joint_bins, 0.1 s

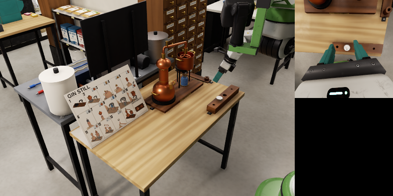R joints 114 83 -107 136 -118 63 27, 586 -197 196, 39 -1 -92, -1 -100 1, 59. Torso joints 436. Base. Camera 278 1081 921, 43 -71 -56, -87 -50 -4

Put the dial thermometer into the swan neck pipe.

137 120 118 130 113 130 139 169 128 128 128 128
